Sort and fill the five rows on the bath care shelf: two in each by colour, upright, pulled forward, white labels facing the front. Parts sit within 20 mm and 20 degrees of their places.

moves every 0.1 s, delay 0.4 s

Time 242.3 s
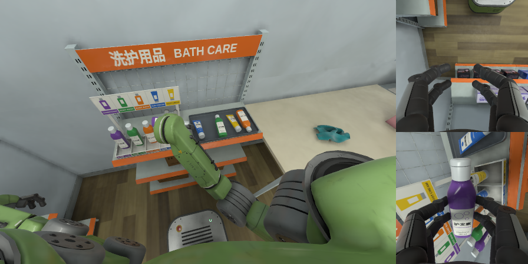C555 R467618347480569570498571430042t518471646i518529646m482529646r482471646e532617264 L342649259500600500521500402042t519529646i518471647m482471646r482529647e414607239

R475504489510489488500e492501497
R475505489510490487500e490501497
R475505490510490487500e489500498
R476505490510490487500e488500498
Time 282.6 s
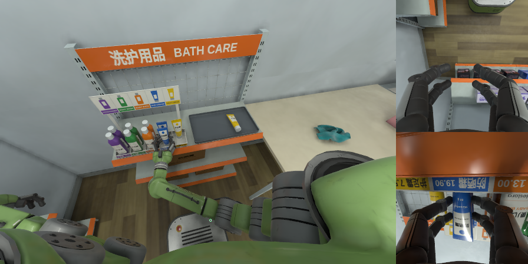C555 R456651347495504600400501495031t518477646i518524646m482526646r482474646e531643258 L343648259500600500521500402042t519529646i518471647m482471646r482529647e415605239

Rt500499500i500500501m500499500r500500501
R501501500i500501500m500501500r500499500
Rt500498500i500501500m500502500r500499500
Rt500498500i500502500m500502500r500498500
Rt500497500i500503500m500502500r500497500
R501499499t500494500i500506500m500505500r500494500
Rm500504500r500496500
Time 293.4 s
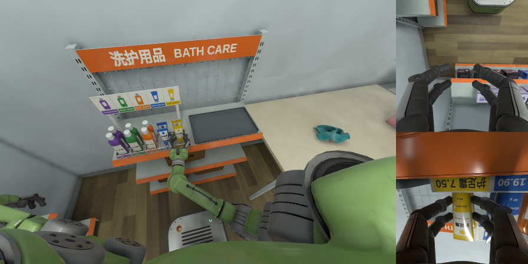C555 R475651352494505600400499494031t518476646i518523646m482526646r482474646e546646252 L342649259500600500521500402042t519529646i518471647m482471646r482529647e414606240

Rt500498500i500502500m500502500r500498500
Rt500494500i500507500m500506500r500494500
Rt500494500i500507500r500494500
Rm500503500r500496500
R502499494r500499500
R502498487
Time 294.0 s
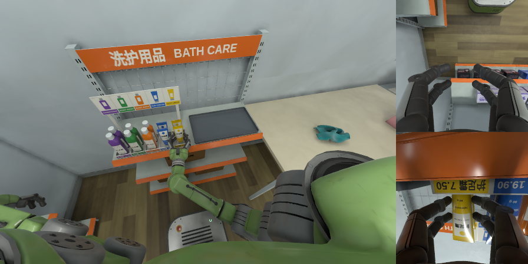C555 R475652351494505600400499495036t518474646i518526646m482529646r482472646e546646252 L342649259500600500521500402042t519529646i518471647m482471646r482529647e414606239

R502498483
R503498482
R508497476
R515494470
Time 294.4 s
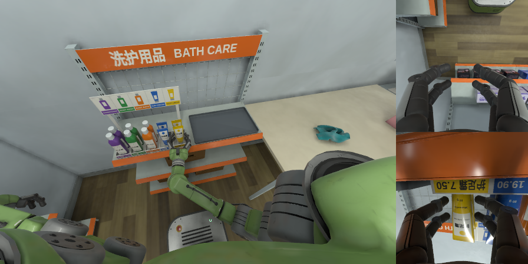C555 R475652351494505600400499494049t518468646i518532646m482533646r482467646e547646252 L342649259500600500521500402042t519529646i518471647m482471646r482529647e414606239

R525488468
R532484469
R530484475
R523488483
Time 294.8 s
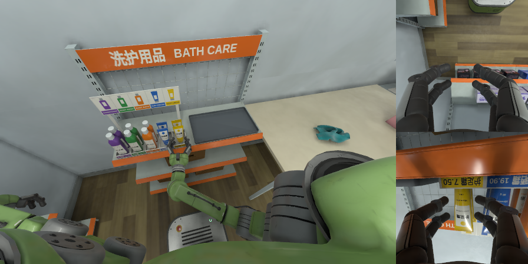C555 R476652344494505600400499494049t518468646i518533646m482533646r482467646e551645250 L342649259500600500521500402042t519529646i518471647m482471646r482529647e414606239

R513493491
hold
hold
hold
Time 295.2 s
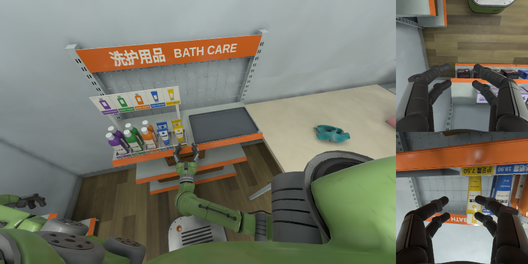C555 R487646330494506600400499494049t518468646i518533646m482533646r482467646e565643246 L342649259500600500521500402042t519529646i518471647m482471646r482529647e414606240

hold
hold
hold
hold
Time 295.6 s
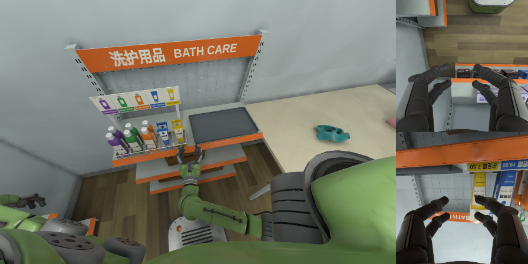C555 R491644328494505600400499494049t518468646i518533646m482533646r482467646e569642246 L342649259500600500521500402042t519529646i518471647m482471646r482529647e414606240

hold
hold
hold
hold
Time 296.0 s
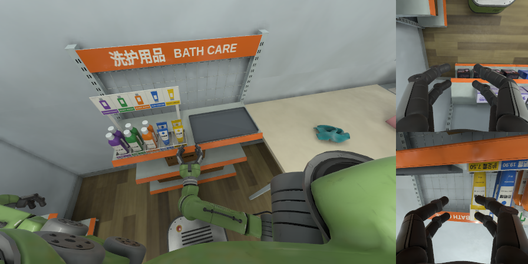C555 R490644328494505600400499495049t518468646i518533646m482533646r482467646e568642246 L342649259500600500521500402042t519529646i518471647m482471646r482529647e414606240

hold
hold
hold
hold
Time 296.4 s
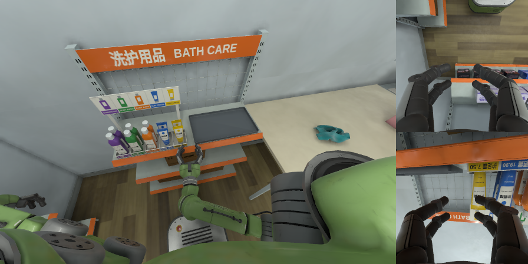C555 R490644328494505600400499495049t518468646i518533646m482533646r482467646e569642246 L342649259500600500521500402042t519529646i518471647m482471646r482529647e414606240

done
